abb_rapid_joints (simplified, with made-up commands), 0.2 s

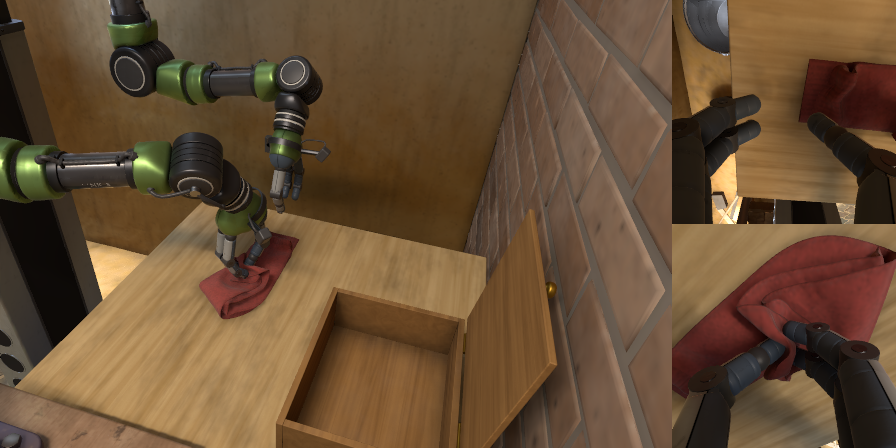R joints -22 -4 98 25 -62 139, 449 -30 837, 0 0 -100, -53 -84 0, 0, tips 0 -6 145, 12 8 147, -12 7 147. L joints 0 -1 102 40 -97 98, 460 147 880, 0 0 -100, 2 -100 0, 38, tips 0 28 145, 12 -27 146, -12 -27 147. Torso joints 709. Base. Camera 744 -613 1387, -18 80 -57, 96 27 7
T_ROB_R: MoveAbsJ [-21.7,-4.1,98.1,25.4,-62.4,138.6], v10, fine, tool0;
T_ROB_R: g_MoveTo 0.0;
T_ROB_R: Set_thumb [0.0,-6.3,144.6];
T_ROB_R: Set_index [11.5,7.6,146.5];
T_ROB_R: Set_middle [-11.5,6.5,146.9];
T_ROB_L: MoveAbsJ [-0.5,-0.7,101.6,40.4,-97.4,98.0], v10, fine, tool0;
T_ROB_L: g_MoveTo 37.8;
T_ROB_L: Set_thumb [0.0,28.2,145.3];
T_ROB_L: Set_index [11.5,-26.9,146.5];
T_ROB_L: Set_middle [-11.5,-26.6,146.6];
Set_torso [709.3];
Set_base [0.0,0.0,0.0];

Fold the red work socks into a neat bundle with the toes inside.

T_ROB_R: MoveAbsJ [-21.5,-4.1,97.5,26.1,-62.0,137.4], v20, fine, tool0;
T_ROB_R: Set_thumb [0.0,21.8,126.4];
T_ROB_R: Set_index [11.5,-14.7,134.5];
T_ROB_R: Set_middle [-11.5,-17.8,133.6];
T_ROB_L: g_MoveTo 38.1;
T_ROB_L: Set_thumb [0.0,28.0,144.8];
T_ROB_L: Set_index [11.5,-27.0,146.4];
T_ROB_L: Set_middle [-11.5,-26.9,146.2];
Set_base [0.2,-0.1,0.0];
